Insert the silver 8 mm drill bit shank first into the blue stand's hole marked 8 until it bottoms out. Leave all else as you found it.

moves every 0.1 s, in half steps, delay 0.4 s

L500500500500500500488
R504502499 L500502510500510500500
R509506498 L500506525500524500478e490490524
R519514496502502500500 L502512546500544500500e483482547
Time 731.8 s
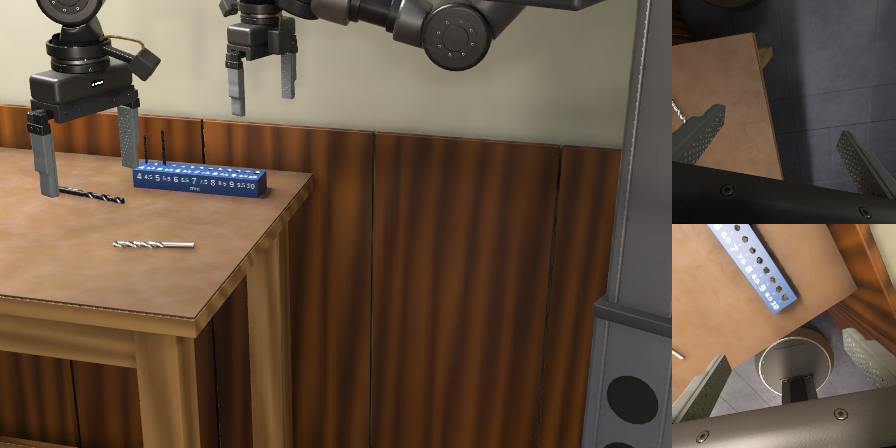C523 R473614639500600500559500581110e546581622 L431605528500600500441500419110e438522471

R530522495 L503518566500562500488e477474571
R543530492501502502500 L504522577500574500500e477472589
R552532488501500502500 L502524581500578500487e481476588
R559534483503500503500 L502524579500580500500e488492586
R565536476 L503526577500580500488e494508585
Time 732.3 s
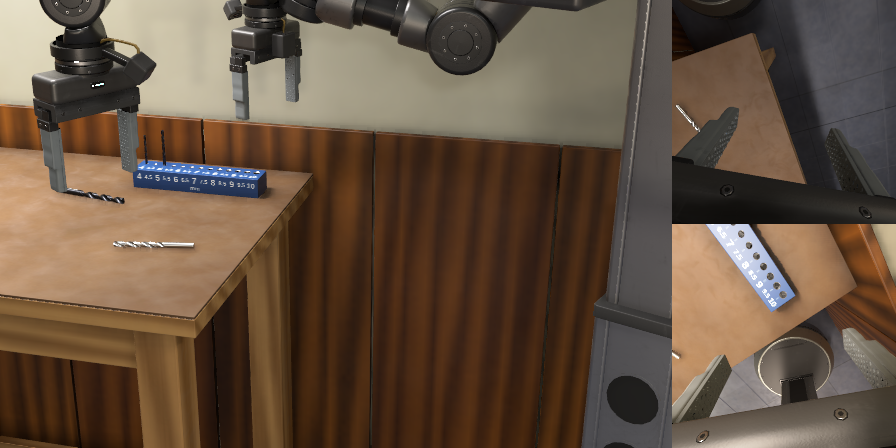C523 R477617638500600501559499580110e550584621 L431608536500600500422500438073e435520480

R568534473503502503500 L503528577502578500500e499512584
R569530469 L503532575502578500488e502508579
R569526469501500502500 L501532572501578502500
R567524467500498500500 L502532570501578502500
R559518469500498500500 L503534566500578500500
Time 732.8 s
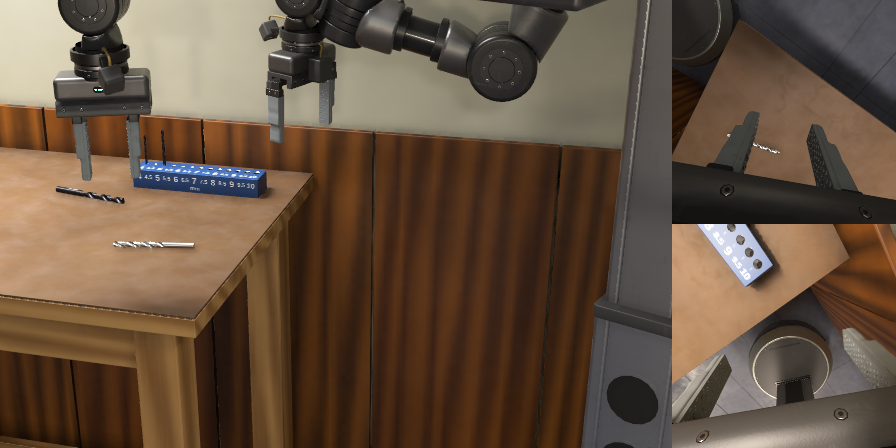C523 R491625633497600503560499580110e566593618 L431614556501600500400501502048e432518502

R552514471500498502500 L502538562500578500500
R540510477 L500542560502578500500
R528506484 L501544556502578500500
R514504491 L501546549500578502500e525514568
R505500495 L500548543500578502500e528514566
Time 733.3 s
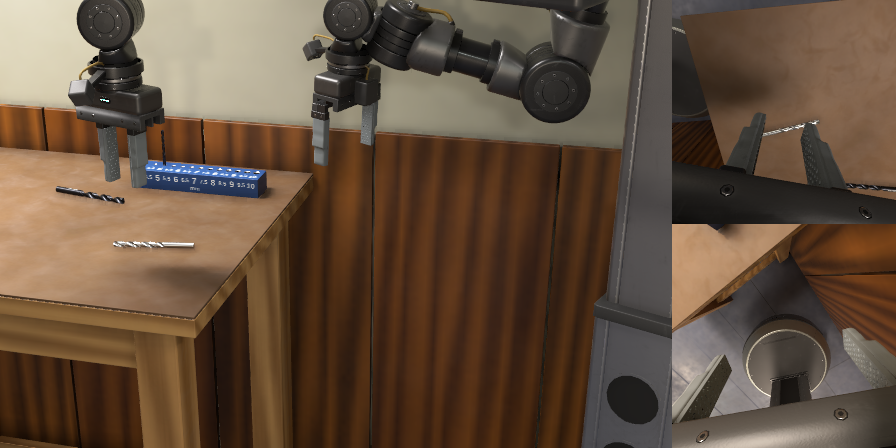C523 R507630625495600504559499581110e583599615 L432623573501600500423501564036e435522522

R502500499 L500546535502572500500
L500540525502560500500
L499530514502544500500
L500522508500532502500
L501514504500518502500
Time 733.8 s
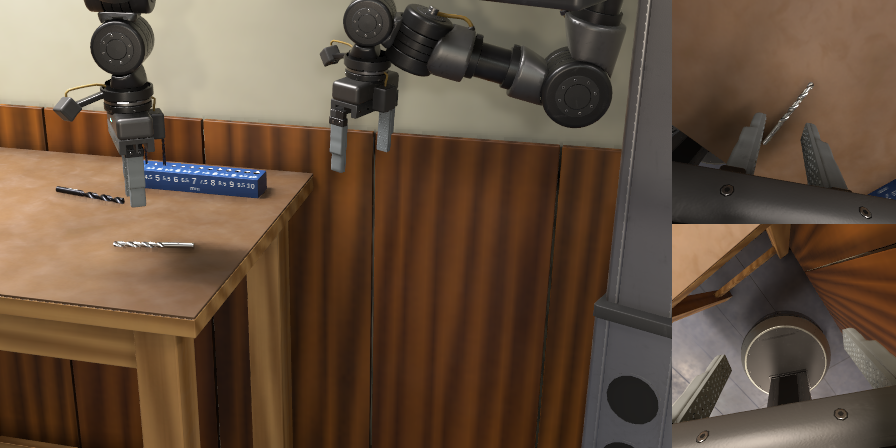C523 R511631623495600504559500581110e587600614 L432635585501600500479500598036e441526538

L501506504500510500500
hold
L500500500
hold
hold
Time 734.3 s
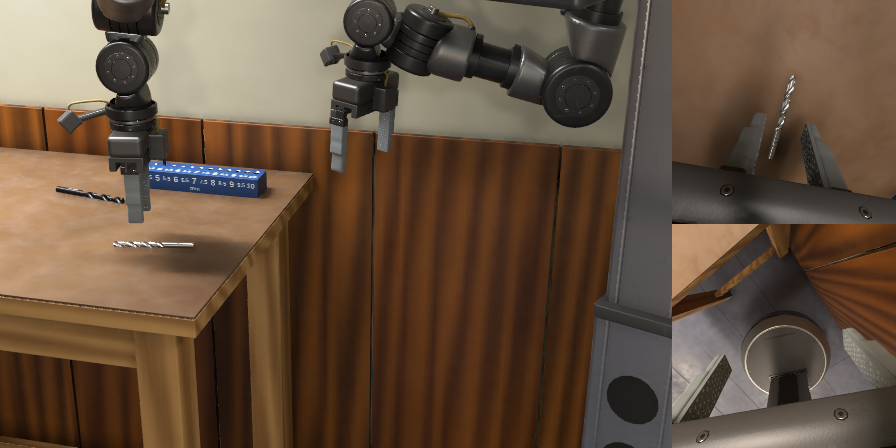C523 R511631623495600504559500581110e587600614 L432640588500600500505500600036e444529543

R500500500 L498516500
L498534500
L500546498500502500500
L500546498e518544504
L500536500e516538504
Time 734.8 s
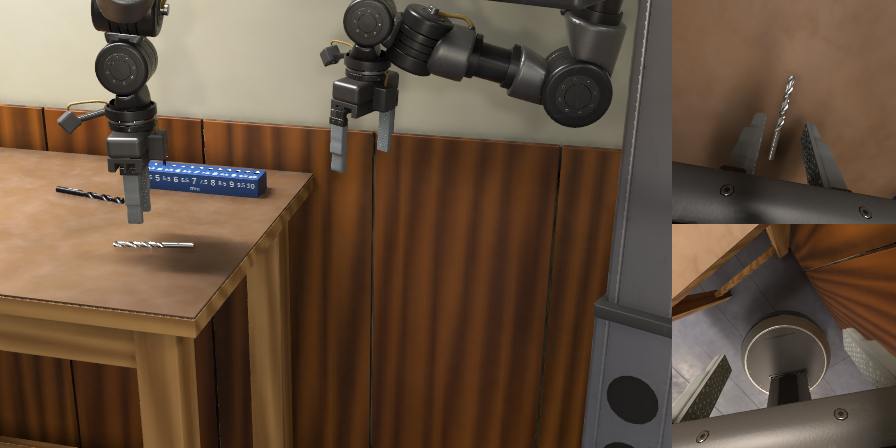C523 R511631623495600504559500581110e587600614 L432641588500600500505500600036e444530543

L500526500
L500514500
L500510500
L500504500
hold
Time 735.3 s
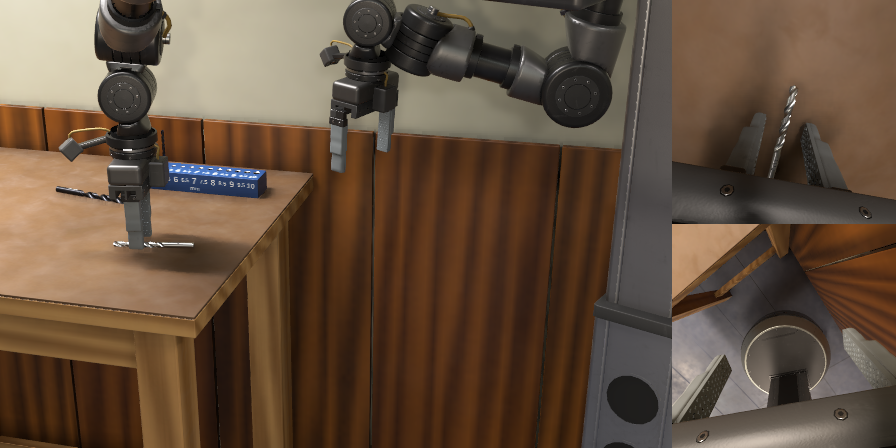C523 R511631623495600504559500581110e587600614 L431651588501600500506500600036e448539545

hold
L500502500500500500464
hold
hold
hold
L500502500
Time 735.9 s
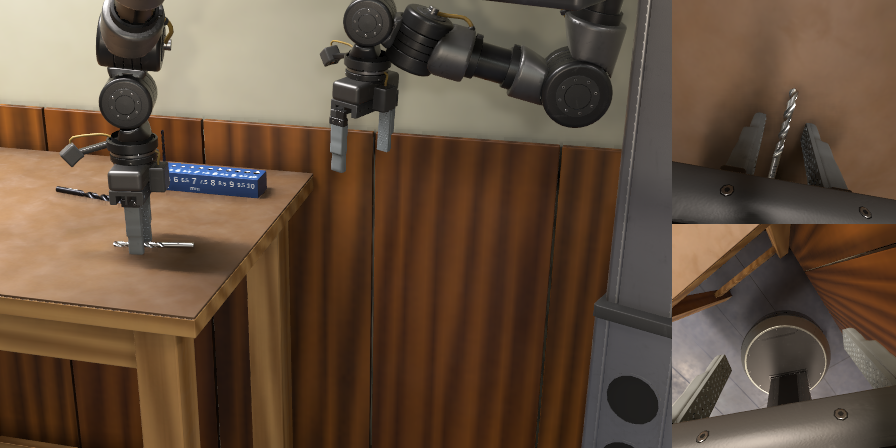C523 R511631623495600504559500581110e587600614 L432652587500600500506500600036e448540545

hold
hold
hold
L501478504501502502500
L504456509501506506500
L506442520503514515500
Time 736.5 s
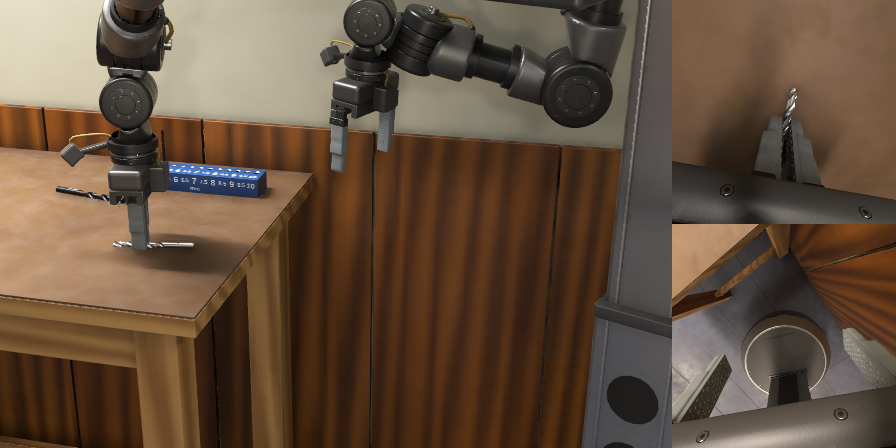C523 R511631623495600504559500581110e587600614 L432652587500600500506500600007e448540545

L510444527503524521500e485462494
L513448534504530526500e491468504
L515454541506532526500e497470514
L518458547508532527500e503470523
L520462554510532527500e507474524
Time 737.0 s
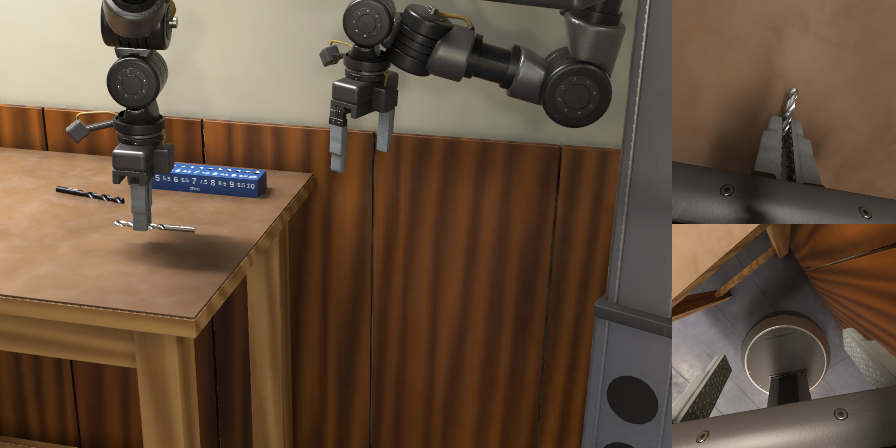C523 R511631623495600504559500581110e587600614 L433642591491600502516499599007e445532543

L521464558510532527500
L522466563512532526500
L524470565515530524500
L525474568515530524500e509508512
L527476570517532523500
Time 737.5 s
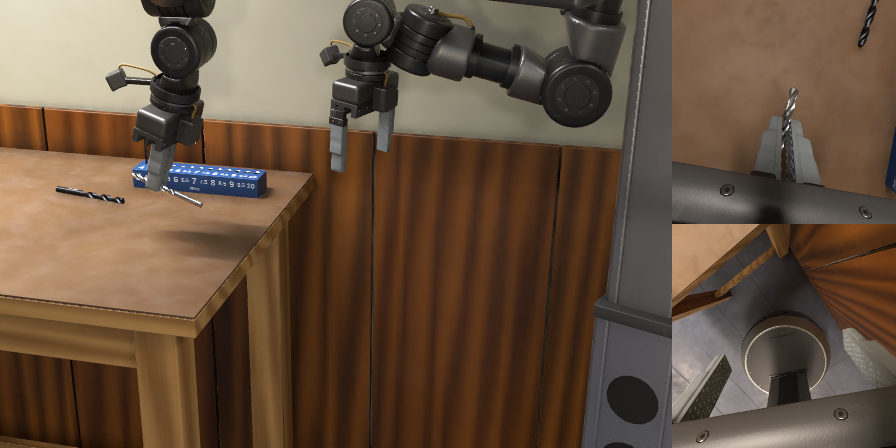C523 R511631623495600504559500581110e587600614 L437632603470594514542500591007e445525548

L526480572517532523500
L528482572520532521500
L530486575520532519500e507520504
L528488572523532518500e502534490
L526492572523532518500e503542486
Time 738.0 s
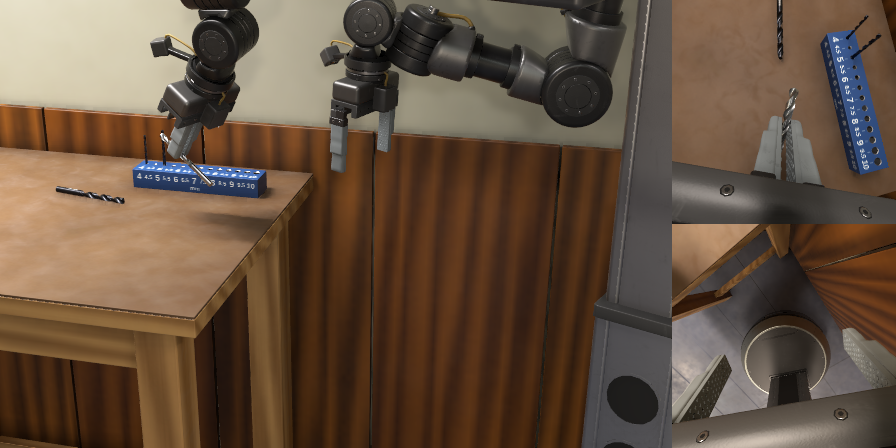C523 R511631623495600504559500581110e587600614 L443625620459584536565500576007e448525553

L525494568525530516500e506538491
L522498563523530514500e509534496
L521498552522526511500e509532496
L515498541519522508500e508532494
L512502527513514505500e508530494
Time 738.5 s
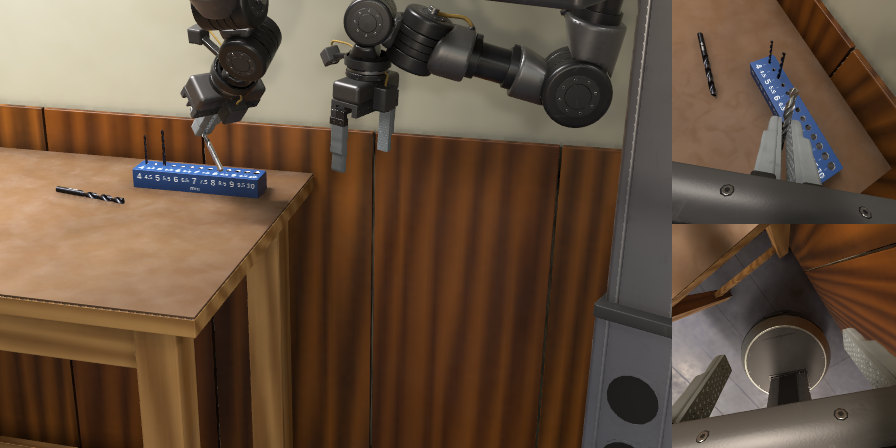C523 R511631623495600504559500581110e587600614 L450623638459569560583500556007e450532553

L506502518507510504500e506524493
L504502509e503518495
L501500504502502500500e500514492
hold
hold
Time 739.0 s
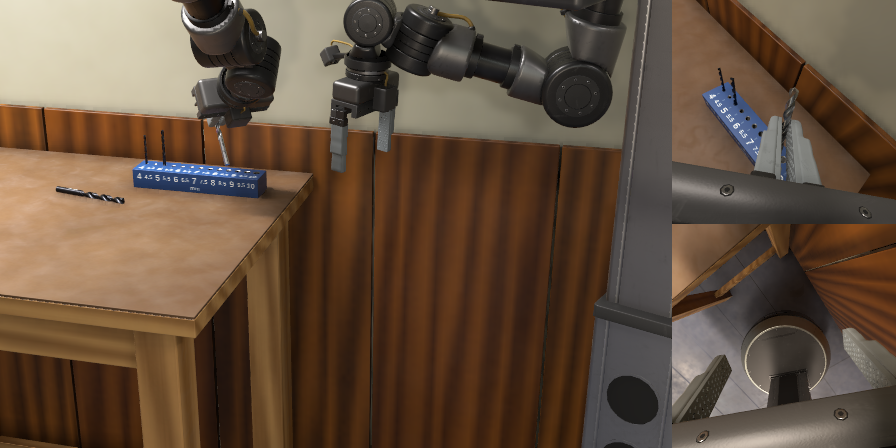C523 R511631623495600504559500581110e587600614 L453623648466557574591500542007e453539552

hold
L496498509513500505500e508524494
L492496517526500512500e517550488
L492498517534500514500e528568484
L493498511536500515500e536572486
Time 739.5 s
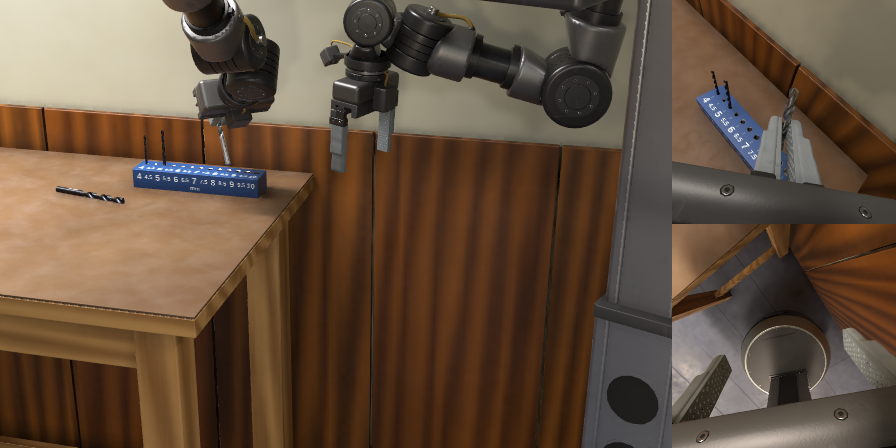C523 R511631623495600504559500581110e587600614 L454623649466557575591500541007e453541551

L497502505537500517500e548580489
L500506500535500516500e556584489
L500506498530500513500
L501506496522500509500e549558493
L503506497515500508500
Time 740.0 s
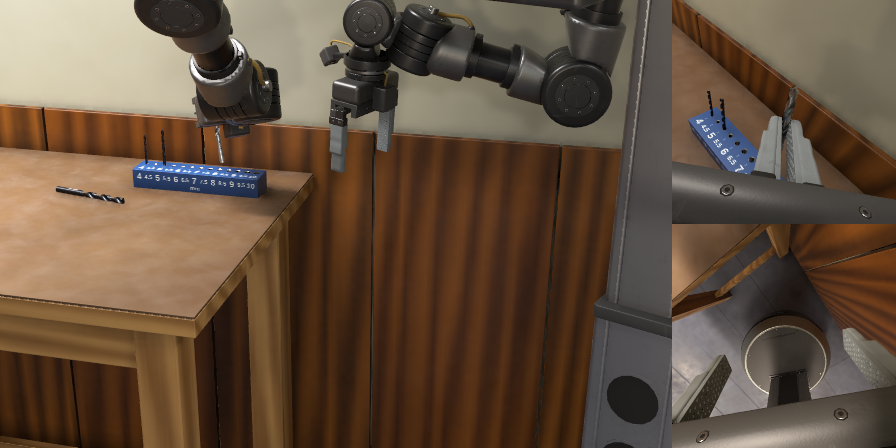C523 R511631623495600504559500581110e587600614 L452623652462532587591500541007e460556548

L501506496
L500504498e514518493
L500506498502500500500e513518489
L501504496504500501500e516520492
L503502497507500504500e520520494
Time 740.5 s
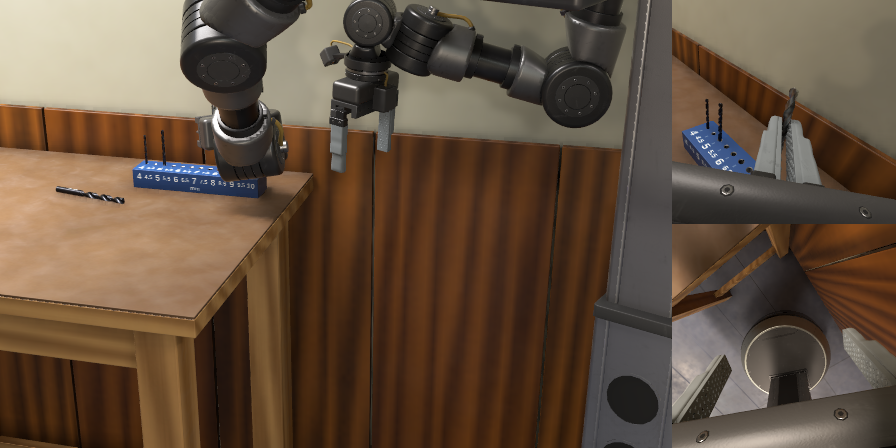C523 R511631623495600504559500581110e587600614 L452624651460514590591500541007e470568547

L503500495511500505500e529524499
L504502493513500505500
L504502493515500506500
L504504493513500505500
L503502495509500504500
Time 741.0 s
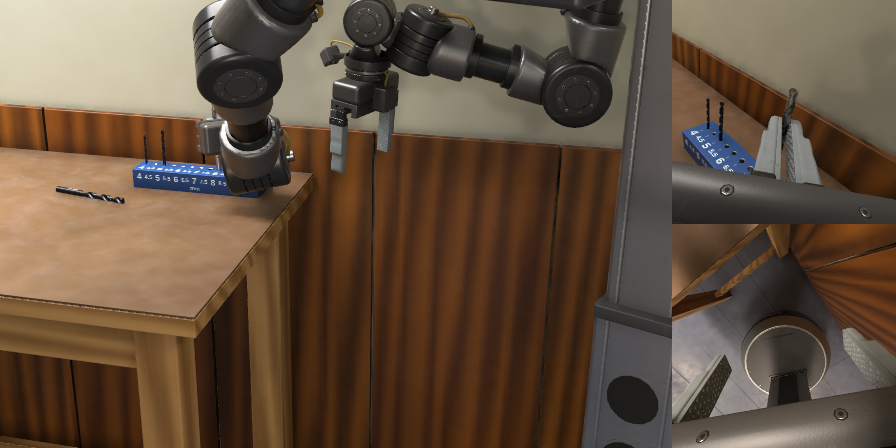C523 R511631623495600504559500581110e587600614 L452625650460509591591500541007e474573545

hold
hold
hold
L500506500
L500516500
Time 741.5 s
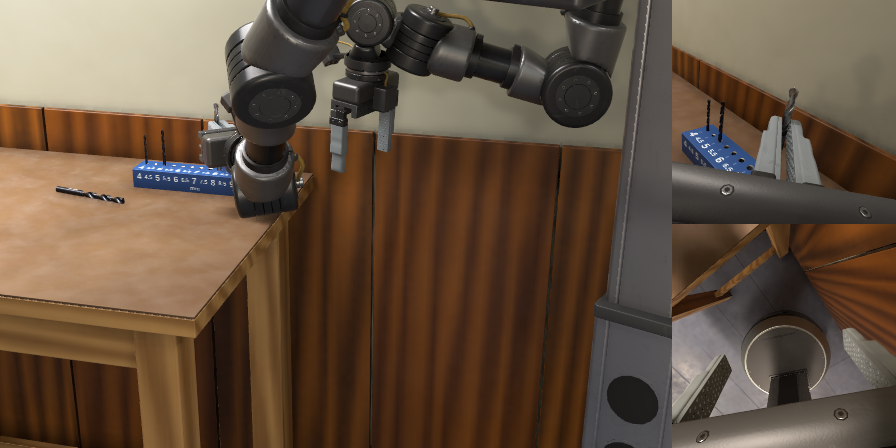C523 R511631623495600504559500581110e587600614 L453626649460500592592500540007e483579546

L500522502
L500520500
L500514500
L500512500500498500500
L500508502
L500506500e541506516
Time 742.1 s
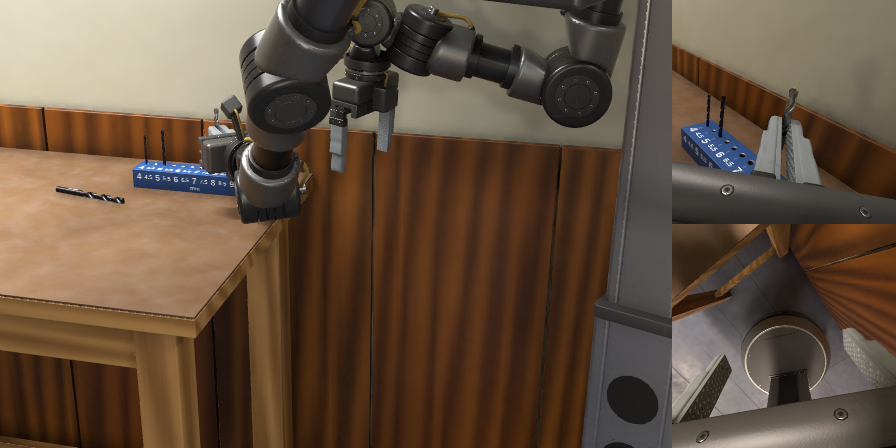C523 R511631623495600504559500581110e587600614 L453629649460500592592500540007e490582548

Le526504510
hold
hold
hold
L500502500500500500523e487500493
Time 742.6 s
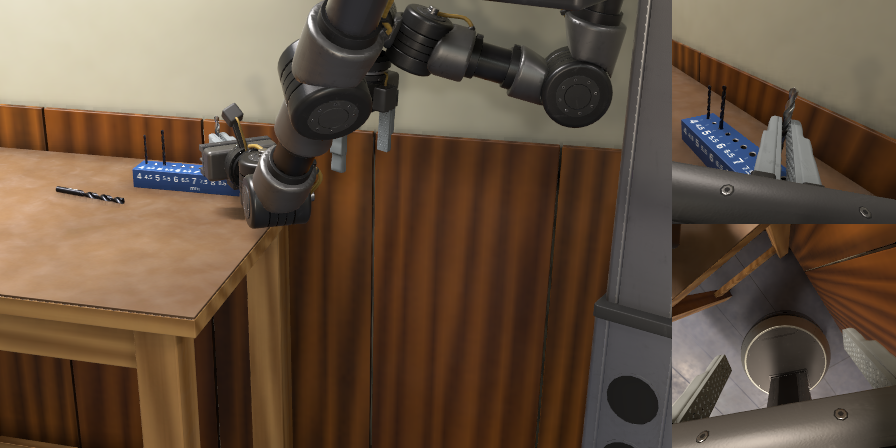C523 R511631623495600504559500581110e587600614 L453631649459500591591500541007e500584551

L500500500e476498488
Le480498489
hold
L507498489
L512494474
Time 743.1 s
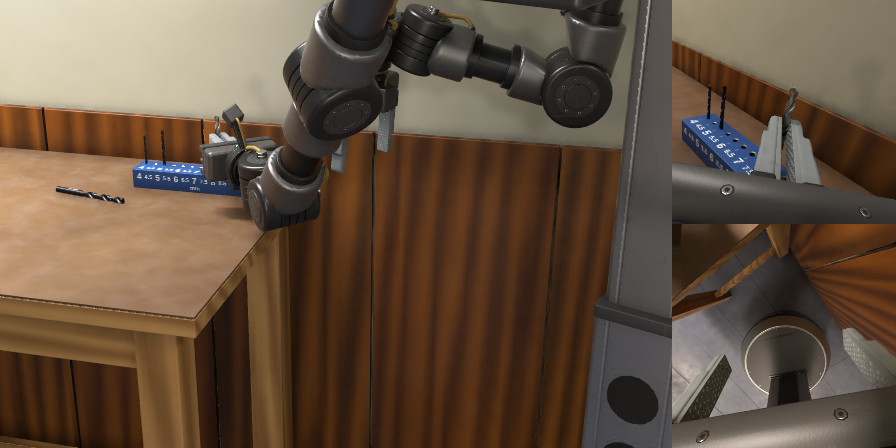C523 R511631623495600504559500581110e587600614 L453631649459500591591500541011e499584550

L517484453
L524474440
L528462433
L531452431500502500500
L525452444
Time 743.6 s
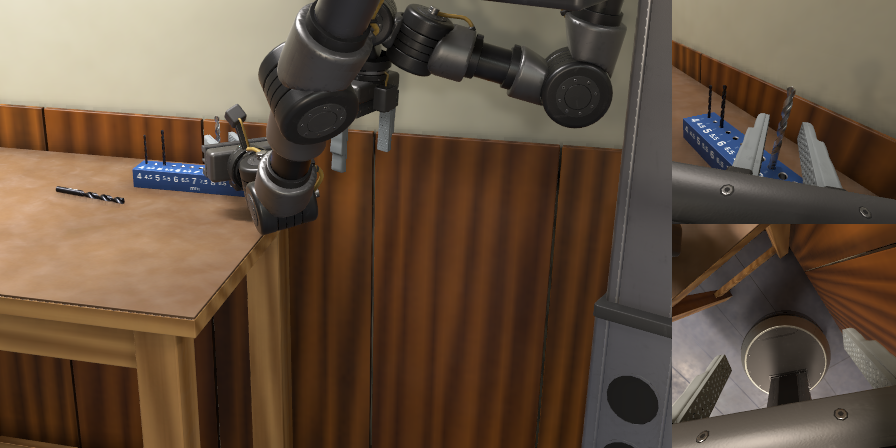C523 R511631623495600504559500581110e587600614 L455630646459500591591500541030e486583542

L517460461
L508476481
L502490492
hold
hold
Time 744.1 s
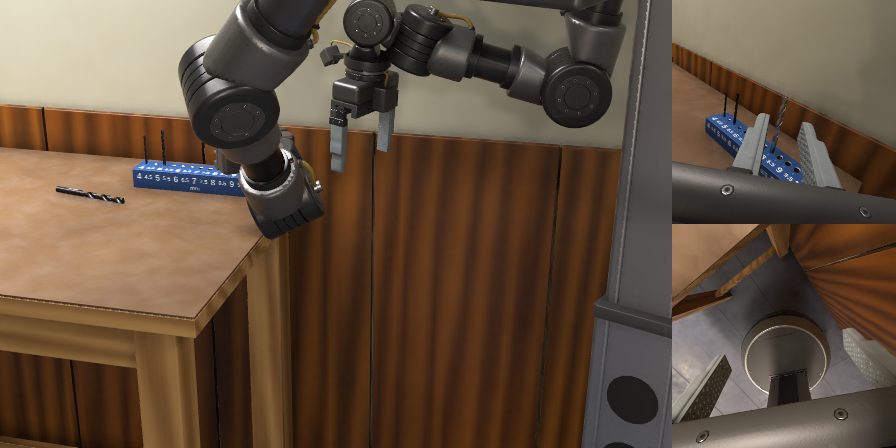C523 R511631623495600504559500581110e587600614 L461621630459501591591500541030e469578527

hold
hold
hold
hold
hold
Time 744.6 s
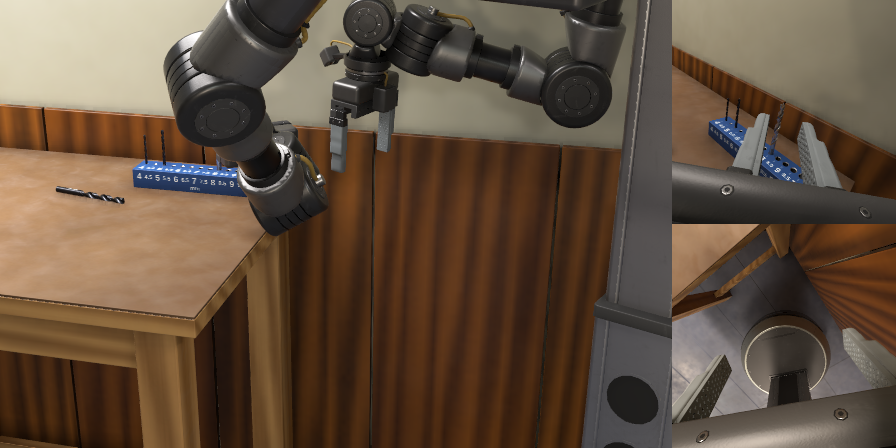C523 R511631623495600504559500581110e587600614 L462619629459500591591500541030e468577527

hold
hold
hold
hold
hold
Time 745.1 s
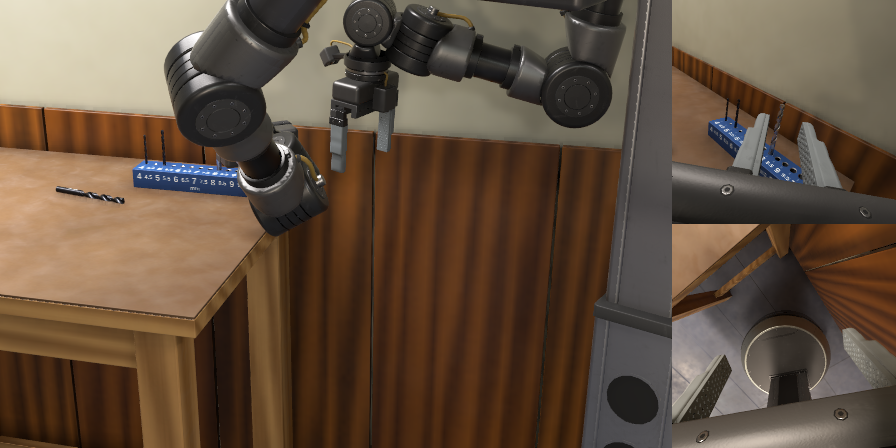C523 R511631623495600504559500581110e587600614 L462619629459500591591500541030e468577527

hold
hold
hold
hold
hold
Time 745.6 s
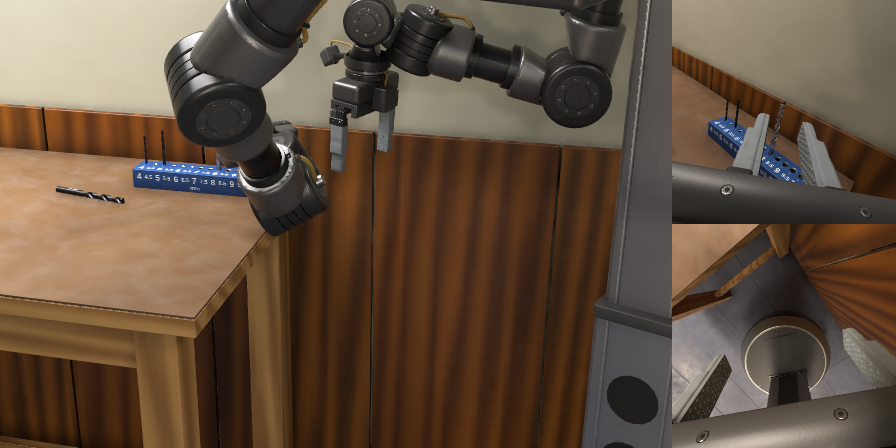C523 R511631623495600504559500581110e587600614 L462619629460500591591500540030e468577527

done
